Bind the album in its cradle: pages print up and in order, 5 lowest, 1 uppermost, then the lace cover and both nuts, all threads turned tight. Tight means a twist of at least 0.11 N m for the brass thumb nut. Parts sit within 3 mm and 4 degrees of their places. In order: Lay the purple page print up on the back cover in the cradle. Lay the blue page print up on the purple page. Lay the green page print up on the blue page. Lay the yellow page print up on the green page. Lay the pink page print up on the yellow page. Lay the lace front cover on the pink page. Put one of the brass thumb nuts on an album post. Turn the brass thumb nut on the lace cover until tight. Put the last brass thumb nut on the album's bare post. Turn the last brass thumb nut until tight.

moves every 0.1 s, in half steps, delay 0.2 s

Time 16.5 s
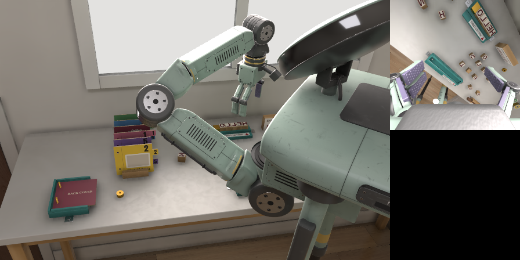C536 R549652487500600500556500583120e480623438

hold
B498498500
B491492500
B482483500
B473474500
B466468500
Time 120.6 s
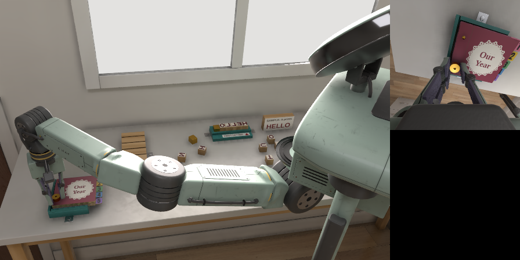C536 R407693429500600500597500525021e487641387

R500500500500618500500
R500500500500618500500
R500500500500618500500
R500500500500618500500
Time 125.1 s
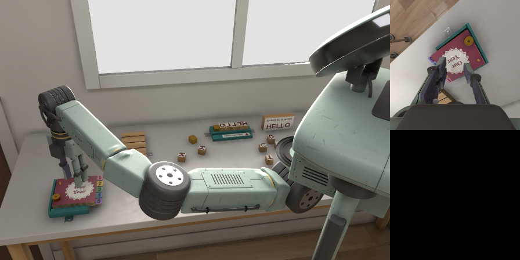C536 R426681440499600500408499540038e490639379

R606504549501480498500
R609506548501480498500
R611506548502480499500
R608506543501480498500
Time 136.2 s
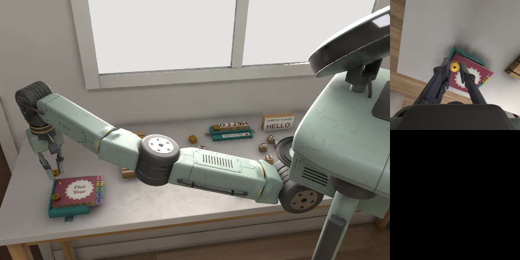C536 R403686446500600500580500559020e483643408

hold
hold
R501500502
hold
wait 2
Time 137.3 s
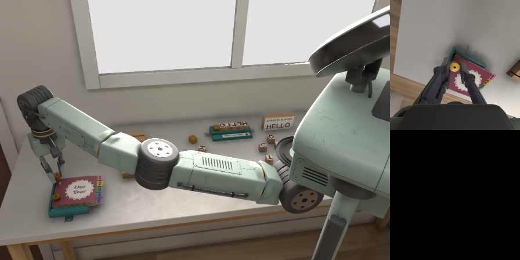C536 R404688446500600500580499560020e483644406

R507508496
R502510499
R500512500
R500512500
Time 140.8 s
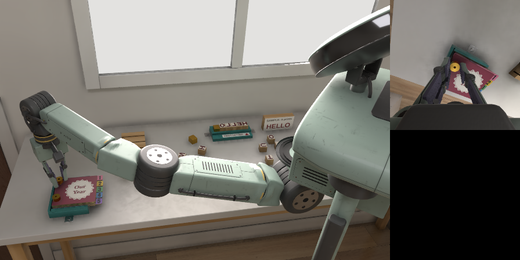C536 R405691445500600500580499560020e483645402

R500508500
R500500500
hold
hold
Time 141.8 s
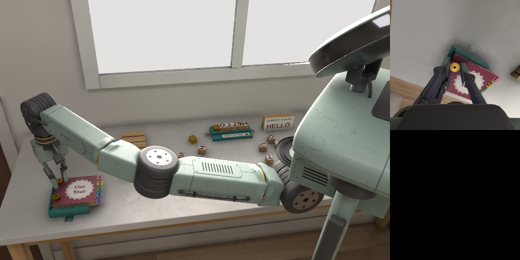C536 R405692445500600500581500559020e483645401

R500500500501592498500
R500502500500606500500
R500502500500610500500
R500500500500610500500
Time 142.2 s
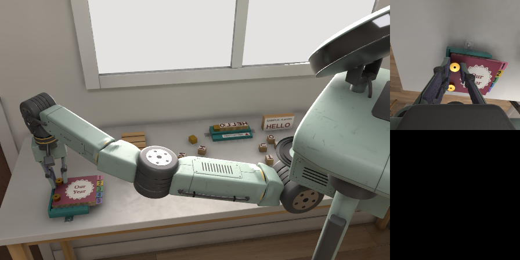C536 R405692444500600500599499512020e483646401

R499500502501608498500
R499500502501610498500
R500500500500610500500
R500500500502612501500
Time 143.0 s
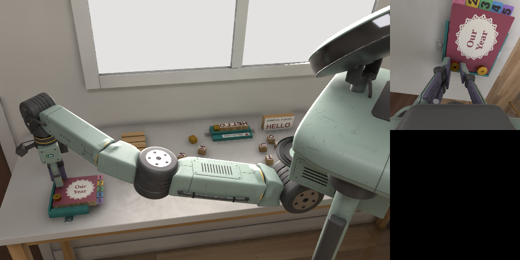C536 R405692445501600500514500401020e483647402

R500502500500610500500
R500502500500610500500
R501500498502608501500
R499500498502610501500
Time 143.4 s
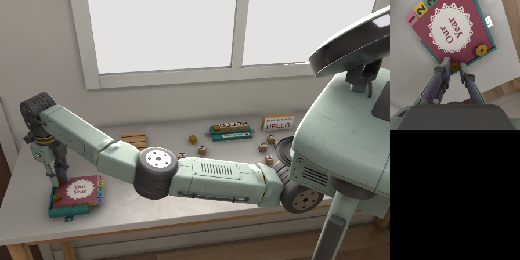C536 R405692445500600500441500419020e483647402

R499500498502610501500
R500500500500610500500
R500500500500608500500
R498500499500610500500
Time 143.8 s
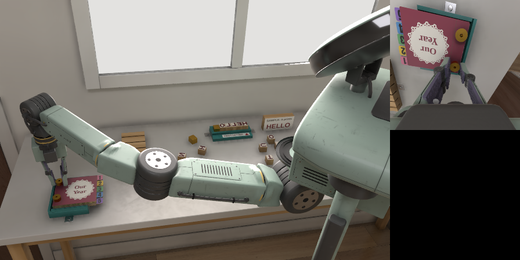C536 R405692445500600501401500483020e483647402

R498500499500612500500
R500500500500612500500
R500500500500610500500
R500500500502612501500
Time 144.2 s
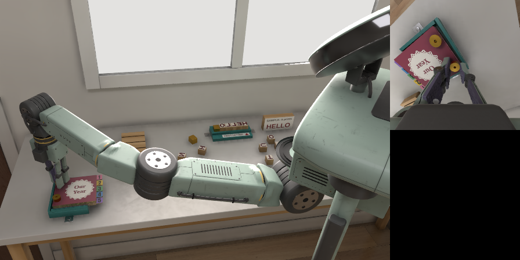C536 R405692445500600500418500557020e482648402

R500500500502612501500
R500500500502610501500
R500502500502602501500
R498500499502566501500
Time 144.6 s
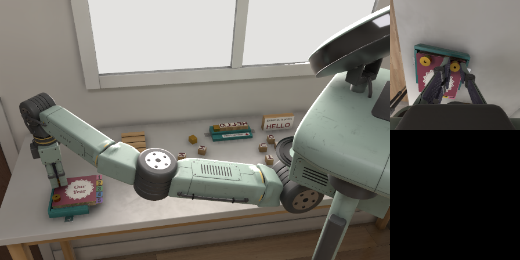C536 R405692444500600500482500598020e482648402

hold
R499500502
R499500502500500500500
hold
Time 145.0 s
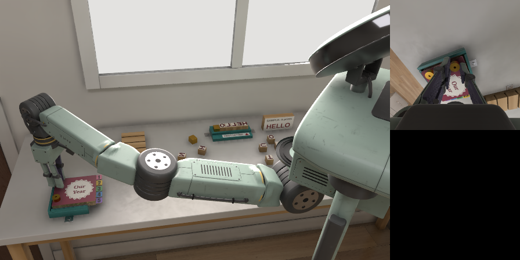C536 R405692444500600500521500598020e482648402

hold
hold
R500500500500484500510
R500500500500462500508
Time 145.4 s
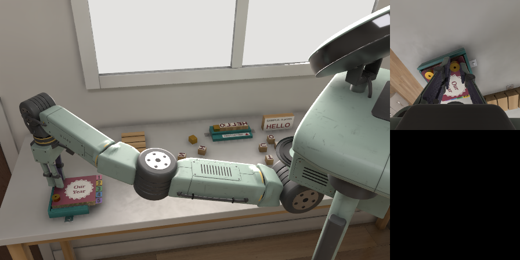C536 R404692444500600500521500598020e482648402

R500500500500428500500
R500500500500402500500
R500500500500388500500
R500500500500384500500
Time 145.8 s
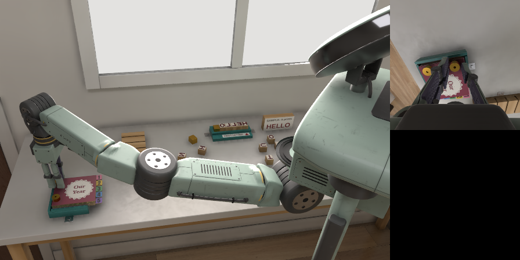C536 R404692445500600500486500599028e482648402

R500500500500384500500
R500500500500382500500
R500500500500382500500
R501500498500384500500
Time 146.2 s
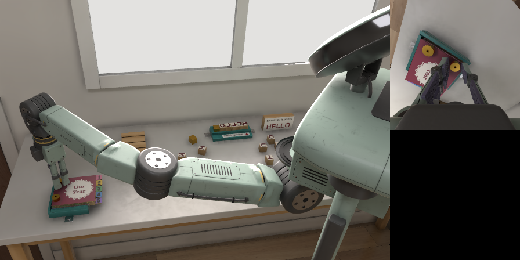C536 R404692445500600500418500557028e482647402

R500500500500380500500
R500500500500382500500
R500500500500384500500
R500500500500384500500e498506499
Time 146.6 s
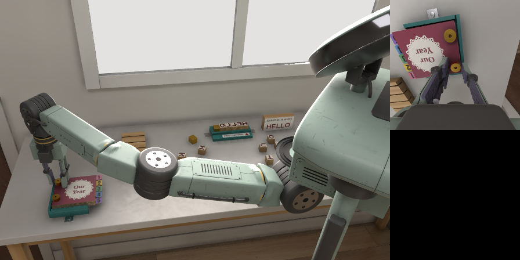C536 R404692445500600500402500478028e483647402

R500500500500382500500
R500502500501382498500
R500500500499384498500
R500500500498382499500
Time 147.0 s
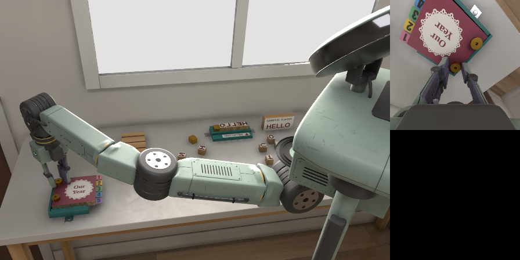C536 R405692445500600500449500414028e482647402

R500500500498382499500
R501500498500382500500
R500500500500382500500
R500500500500382500500
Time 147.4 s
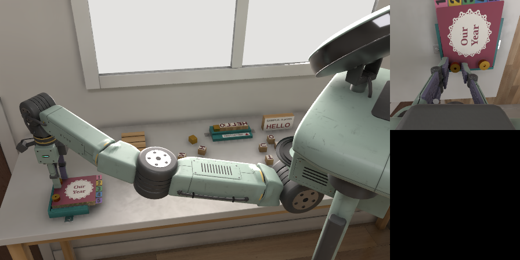C536 R404692444501600500528500404028e483647402

R499500502500382500500
R500500500500382500500
R500500500498382499500
R500500500498384499500
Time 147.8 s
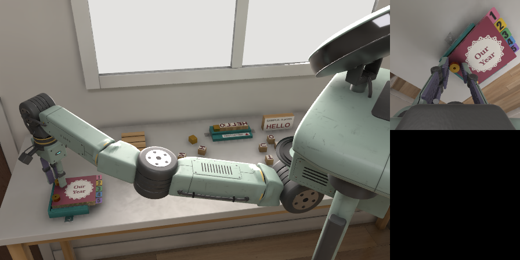C536 R404692445500600501590500457028e483646402

R500500500500382500500
R500500500500390500500
R501498498500428500500
R500500500500472500500
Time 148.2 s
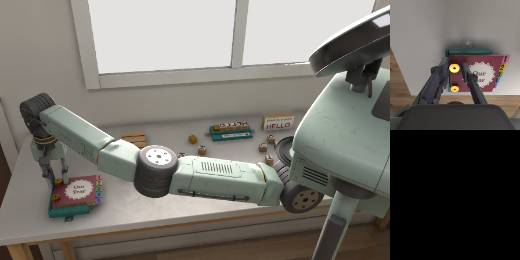C536 R404692444500600500593500536028e483646402

R500500500
hold
R500500500500504500472
R500500500500516500500
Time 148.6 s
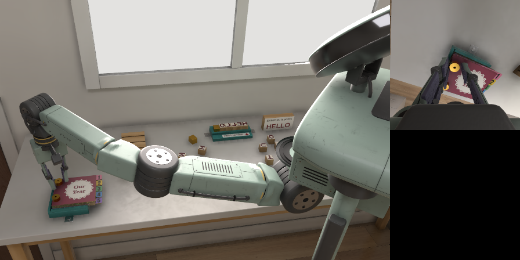C536 R404692444500600500583500556028e483645402

R500500500500536500500
R500500500500568500500
R500500500500598500500
R500500500500612500500
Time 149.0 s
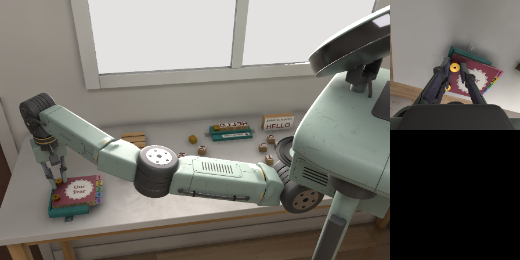C536 R404692444500600500592500540020e483646402

R500500500500618500500
R502500501500618500500
R502500501500618500500
R500500500500616500500
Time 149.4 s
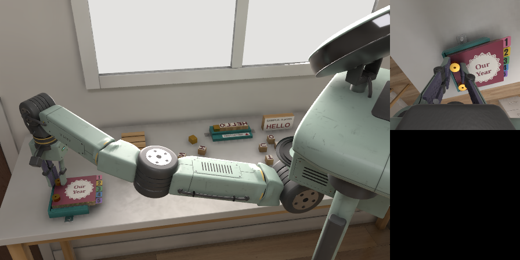C536 R404692444500600500593500463020e483646402

R500500500502618501500
R500500500502618501500
R500500500500618500500
R498502499500616500500
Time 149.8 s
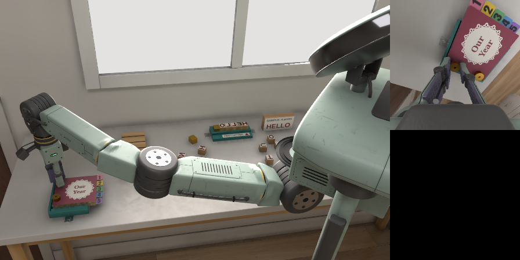C536 R405692444500600500536500407020e483646402

R498500499502616501500
R500500500502616501500
R500500500500618500500
R500502500501616498500
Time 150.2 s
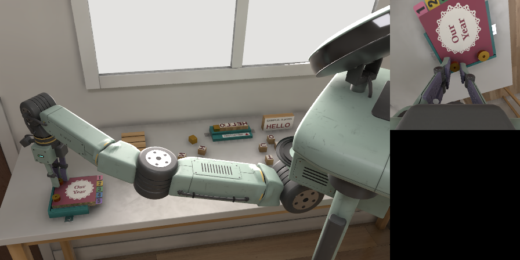C536 R404692444500600500457500410020e483647402

R500500500501616498500
R500500500500616500500
R500500500500618500500
R500500500500616500500
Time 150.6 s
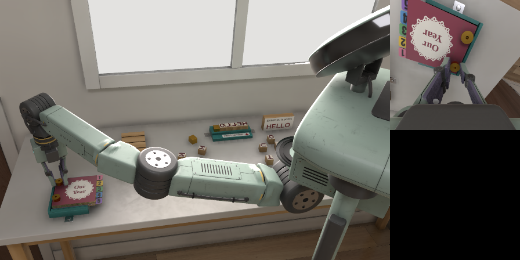C536 R404692445500600500404500471020e483647402

R500500500500618500500
R500500500500618500500
R500500500501616498500
R500500500500616500500
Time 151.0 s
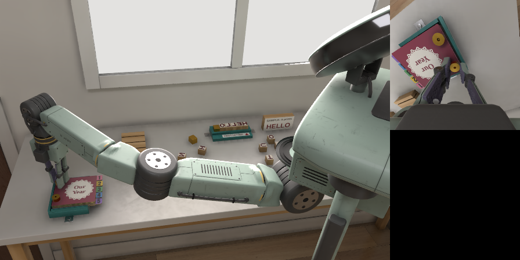C536 R404692445500600500414500551020e482648402

R500500500500616500500
R500500500500618500500
R500500500500608500500
R500500500500570500500
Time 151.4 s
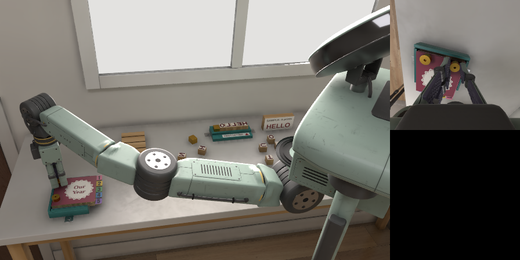C536 R404692445500600500479500598020e482648402

R500500500500528500500
R500500500500506500500
hold
hold
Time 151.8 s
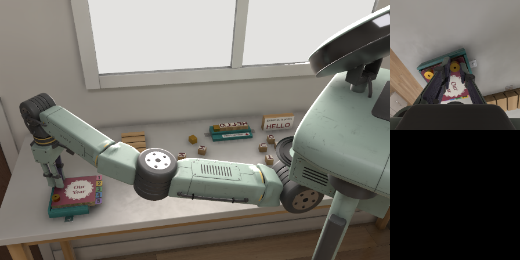C536 R404692444500600500520500598020e482648402

R500500500500484500510
R500500500500462500508
R500500500500428500500
R500500500500402500500
